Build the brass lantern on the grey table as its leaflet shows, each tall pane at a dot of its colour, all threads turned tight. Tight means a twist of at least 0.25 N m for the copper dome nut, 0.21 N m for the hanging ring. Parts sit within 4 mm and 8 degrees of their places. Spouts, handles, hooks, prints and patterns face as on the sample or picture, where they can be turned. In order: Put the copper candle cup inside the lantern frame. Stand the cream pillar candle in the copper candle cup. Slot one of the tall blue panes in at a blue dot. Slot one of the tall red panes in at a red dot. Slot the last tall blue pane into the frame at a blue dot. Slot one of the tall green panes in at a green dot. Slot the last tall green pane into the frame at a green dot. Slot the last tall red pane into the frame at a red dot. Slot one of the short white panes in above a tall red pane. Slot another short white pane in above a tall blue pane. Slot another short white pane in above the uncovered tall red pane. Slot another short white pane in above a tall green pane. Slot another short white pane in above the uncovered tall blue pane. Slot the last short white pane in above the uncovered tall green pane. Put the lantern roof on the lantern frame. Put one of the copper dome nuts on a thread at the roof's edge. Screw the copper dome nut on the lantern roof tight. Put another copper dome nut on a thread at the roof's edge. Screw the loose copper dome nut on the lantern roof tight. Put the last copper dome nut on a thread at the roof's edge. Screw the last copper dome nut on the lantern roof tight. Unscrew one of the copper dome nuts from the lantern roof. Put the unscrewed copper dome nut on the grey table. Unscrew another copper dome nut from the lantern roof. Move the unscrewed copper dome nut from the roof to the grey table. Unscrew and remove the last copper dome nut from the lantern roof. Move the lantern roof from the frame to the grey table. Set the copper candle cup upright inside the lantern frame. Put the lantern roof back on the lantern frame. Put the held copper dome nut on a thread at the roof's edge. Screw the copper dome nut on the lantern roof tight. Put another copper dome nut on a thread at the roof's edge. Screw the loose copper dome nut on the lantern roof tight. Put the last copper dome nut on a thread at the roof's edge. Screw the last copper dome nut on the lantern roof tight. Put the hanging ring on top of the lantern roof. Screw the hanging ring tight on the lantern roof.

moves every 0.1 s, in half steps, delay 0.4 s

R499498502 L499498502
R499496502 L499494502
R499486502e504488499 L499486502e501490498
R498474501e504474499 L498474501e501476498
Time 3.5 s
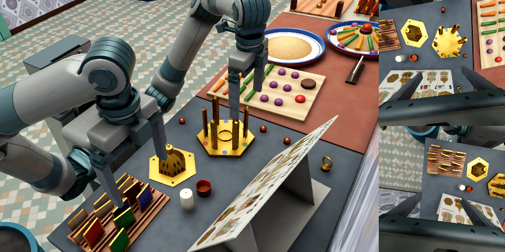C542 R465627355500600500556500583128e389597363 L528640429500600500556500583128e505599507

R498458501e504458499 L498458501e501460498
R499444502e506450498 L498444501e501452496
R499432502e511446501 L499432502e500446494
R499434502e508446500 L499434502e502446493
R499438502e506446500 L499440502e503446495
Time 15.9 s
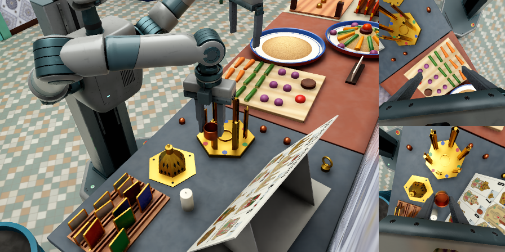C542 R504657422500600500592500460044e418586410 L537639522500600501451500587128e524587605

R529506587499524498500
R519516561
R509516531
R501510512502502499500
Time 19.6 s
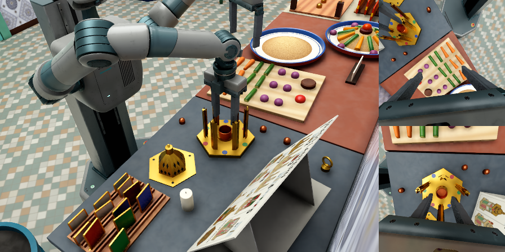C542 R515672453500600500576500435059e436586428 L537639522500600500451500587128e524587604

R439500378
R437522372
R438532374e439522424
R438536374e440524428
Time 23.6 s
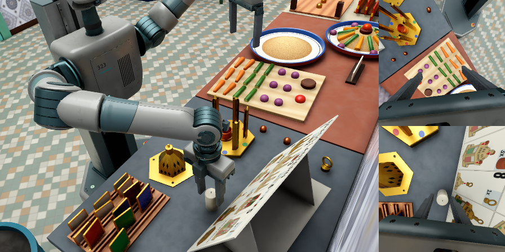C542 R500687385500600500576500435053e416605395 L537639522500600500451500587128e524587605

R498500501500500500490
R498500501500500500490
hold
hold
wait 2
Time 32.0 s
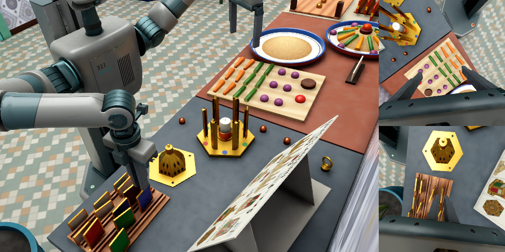C542 R453673386500600500587500450014e368597385 L537639522500600500451500587128e524587605

R498514501
R498528501e502530485
R498544499e505540480
R498548501e505540480
R498544501
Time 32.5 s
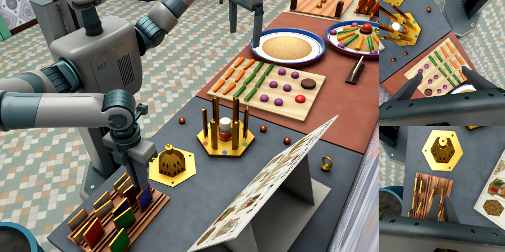C542 R453673386500600500587500450014e368597385 L537639522500600501451500587128e524587605

R499530502
hold
hold
R498500501
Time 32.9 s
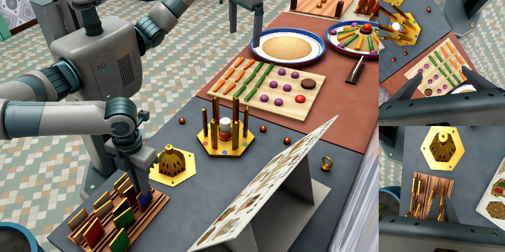C542 R453680386500600500587500450014e368603382 L537639522500600501451500587128e524587604

R498498501500500500486
hold
R498498501
hold
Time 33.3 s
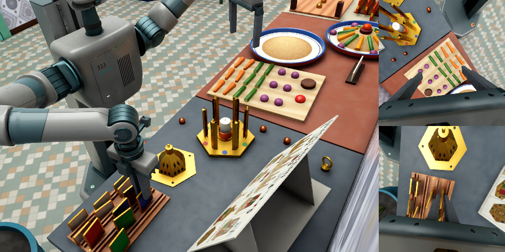C542 R453683386500600500587500450014e369604382 L537639522500600500451500587128e524587605

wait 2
R498478501
R498454501
R499416502
R499388504e500456523
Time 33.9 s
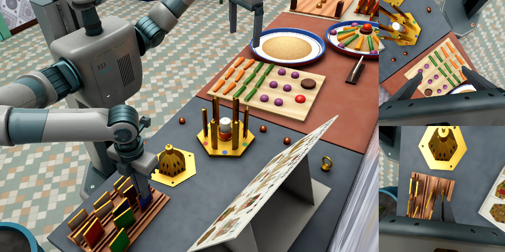C542 R453683386500600500587500450003e369604382 L537639522500600500451500587128e524587605

R508370512e509444531
R518368526500502500500e522438535
R533390545500512500500e539442537
R546418562500524500500e553444539
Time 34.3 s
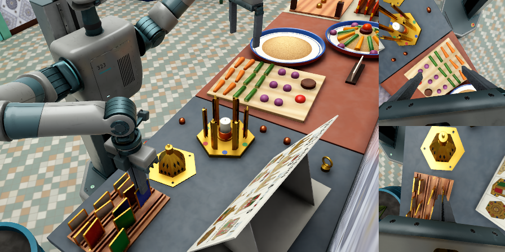C542 R453675386500600500586500450003e368602382 L537639522500600501451500587128e524587605

R560446581500536500500
R570462594500544500500
R577474605500546500500
R581478610499546498500e592452559
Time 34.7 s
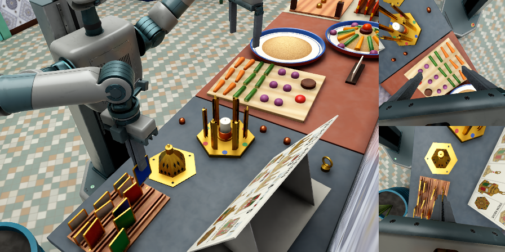C542 R456655391500600500585500447003e370592388 L537639522500600501451500587128e524587604

R584482613499546498500e594452567
R584482615499546498500e595456573
R584484615500544500500e598464574
R586484613502544499500e597468579
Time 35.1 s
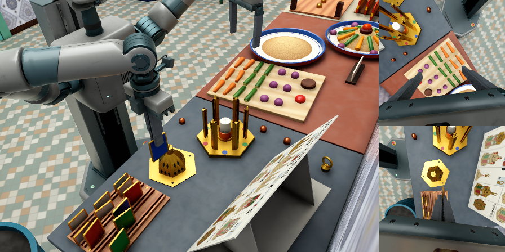C542 R468649406500600500570500428003e382584395 L537639522500600501451500587128e524587604

R586484613501544498500e595472585
R584484613501546498500e592476590
R584482613499546498500
R584482613499546498500
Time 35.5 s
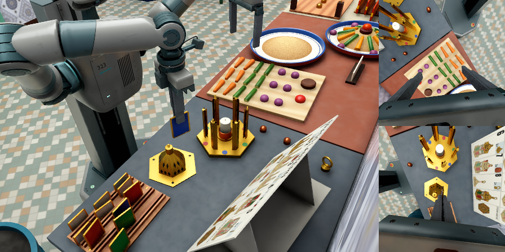C542 R484646427499600499546500411003e401574410 L537639522500600501451500587128e524587604

R583484610499546498500
R580488608499546498500
R571494598501544498500e579506594
R562502586501538498500e568510585
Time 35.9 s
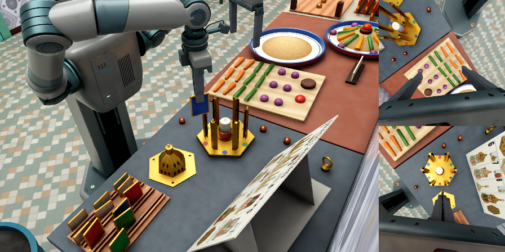C542 R499643446500600499521499402003e416571426 L537639522500600501451500587128e524587604

R548512566501526498500
R534520547
R518518526
R505512511500502500500
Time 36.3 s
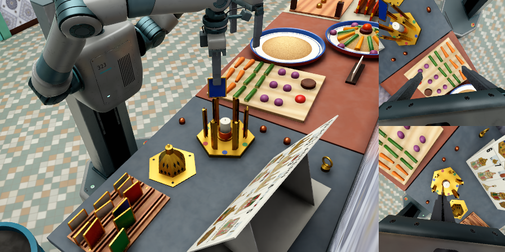C542 R512642463500600499496499400003e429571442 L537640522500600500451500587128e524587604

hold
R496498501500500500500
hold
R498498501
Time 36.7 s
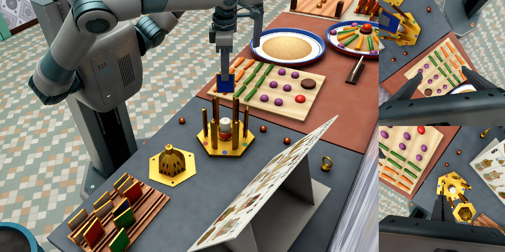C542 R517646469500600500490500401003e434573447 L537640522500600500451500587128e524587604

R498506499
R496518499
R495530497502498499500
R496534499
R496538499
R498540499
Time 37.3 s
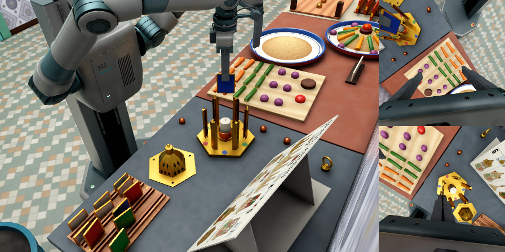C542 R517646469500600500490500401003e434573447 L537640522500600500451500587128e524587604

R496554499
R498574499
R496592499e523526492
R498604499
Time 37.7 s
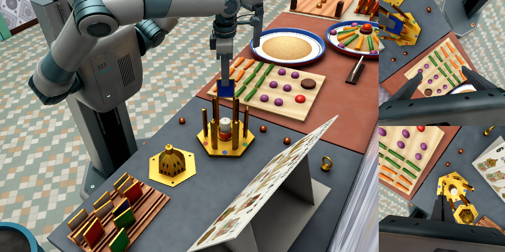C542 R516651469500600500491500400003e434574445 L537639522500600500451500587128e524587604

R496598501
R496582501
R496560501
R498542499
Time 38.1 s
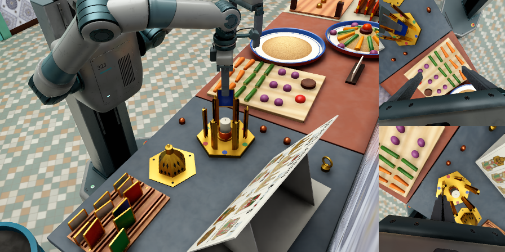C542 R516663469500600500491500400003e436577443 L537639522500600500451500587128e524587604

R498526501
hold
hold
hold
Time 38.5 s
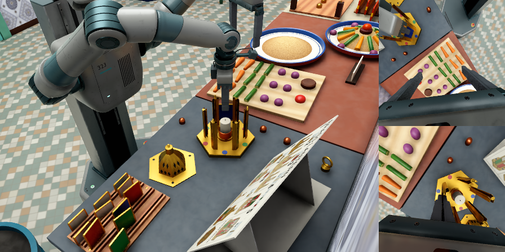C542 R516677469500600500491500400003e440581442 L537640522500600500451500587128e524587604

R496498499500500500511
hold
hold
hold
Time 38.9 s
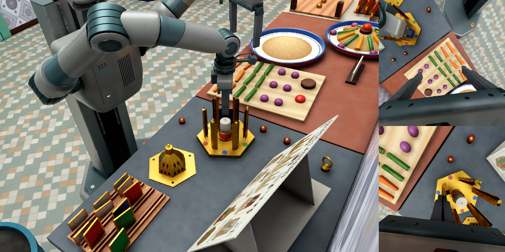C542 R516681469500600500491500400003e441583441 L537639522500600500451500587128e524587604

R498494501
R498480501
R498458501
R498422501
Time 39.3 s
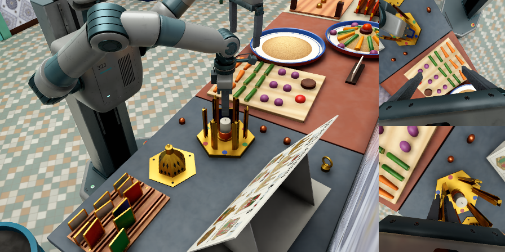C542 R516681469500600500491500400014e441583441 L537640522500600500451500587128e524587604

R498392499
R495372497e474462518
R490366493
R475374478500498500500
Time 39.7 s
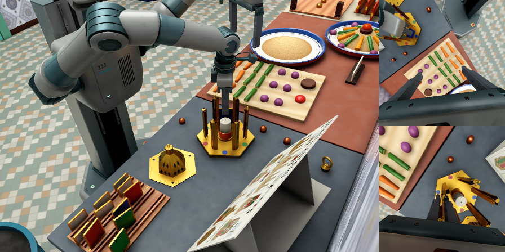C542 R516677469500600500491500400014e440581442 L537640522500600500451500587128e524587604

R459390458500492500500
R438424434500480500500
R422458416500468500500
R411492407500464500500e422490414
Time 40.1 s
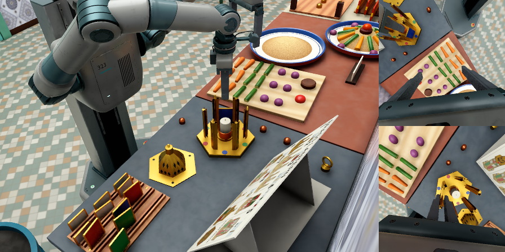C542 R516657468500600500491500400014e434574444 L537639522500600500451500587128e524587604

R408514401500462500500e418500409
R406526402500464500500
R406530402499466502500
R406532402499466502500
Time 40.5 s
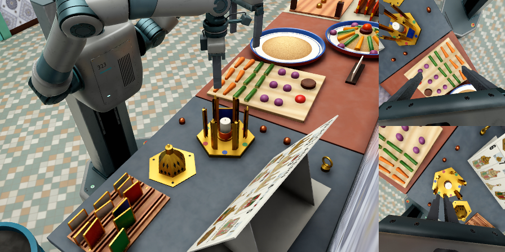C542 R506645457500600500502500400014e422570433 L537639522500600500451500587128e524587604

R406532402499466502500e416526416
R406532402500466500500e412530417
R406532402500466500500e409534422
R406532402500468500500e408540424
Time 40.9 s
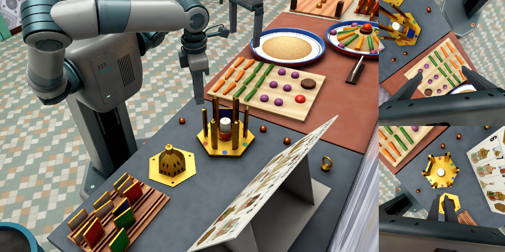C542 R493649443501600500521500402014e411571421 L537640522500600500451500587128e524587604

R406532402500468500500e410544430
R408532401501466502500e409548434
R406532402501466502500e408552439
R406534402499466502500e410556444
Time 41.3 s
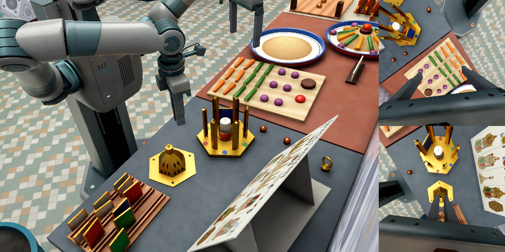C542 R478654427501600500539500408014e395575407 L537639522500600500451500587128e524587605

R408536403498466501500e409558449
R414542408498466501500e415560455
R423546418500470500500
R441550440500478500500e448562463
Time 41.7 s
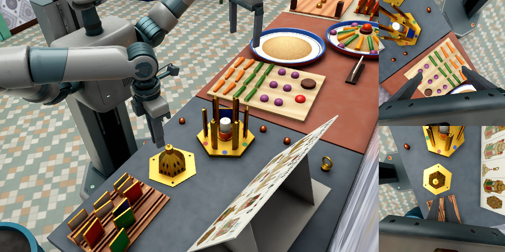C542 R463660410500600501556500417014e379582396 L537639522500600500451500587128e524587605

R462546463e470558467
R481530483e490542478
R492516494
hold
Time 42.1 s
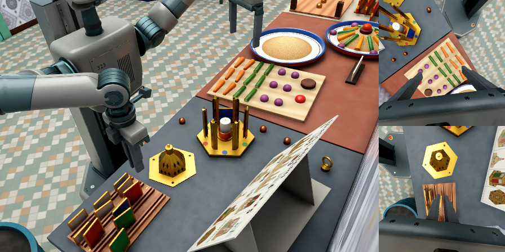C542 R448668393500600501572500431014e361595386 L537639522500600500451500587128e524587605

hold
hold
hold
hold
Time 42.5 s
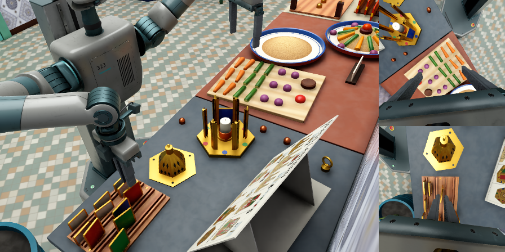C542 R444673390500600501575500433014e359600384 L537640522500600501451499587128e524587605

hold
R501498502
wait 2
R499508502498502501500
R499520502
R496538501
R498548501
R498548501
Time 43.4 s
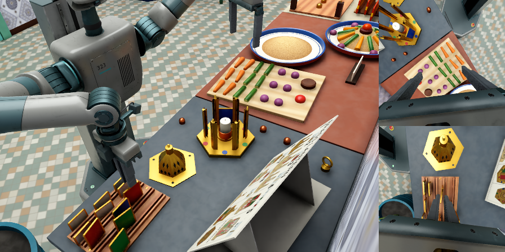C542 R444673390500600500574500433014e359600383 L537639522500600501451500587128e524587604

R498538501
R499522502
R498510501500500500500
R498502501
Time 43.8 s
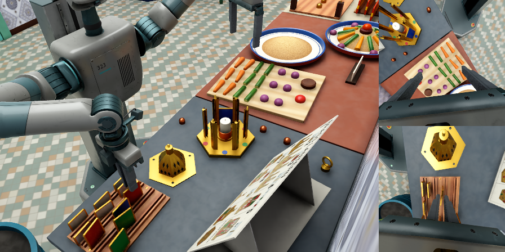C542 R444679390500600500574500433014e360602383 L537639522500600500451500587128e524587604

hold
hold
R499498502500500500486
hold
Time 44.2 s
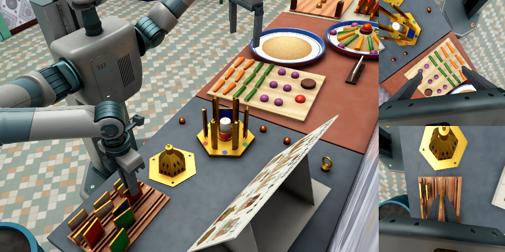C542 R444683390500600500574500433014e360604381 L537639522500600501451500587128e524587604

hold
hold
hold
hold
R498478501
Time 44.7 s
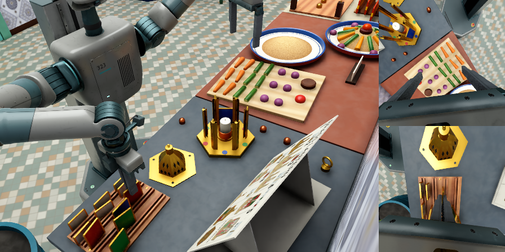C542 R444683390500600500574500433003e360604381 L537639522500600501451500587128e524587604

R498452501e501478510
R500412500e499462517
R501384504e501450525
R512368513e514444529
R528372525500498500500e534442532
R549396542500486500500e557446532
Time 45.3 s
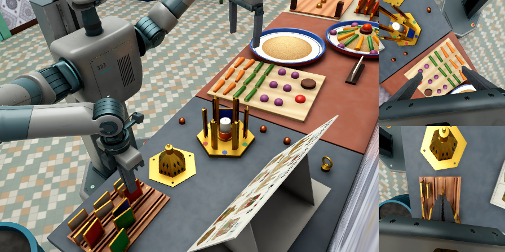C542 R444677390500600500574500433003e360602383 L537639522500600501451499587128e524587604

R566424556500472500500
R585450572500460500500
R596466583500454500500
R607476590500454500500e617476533
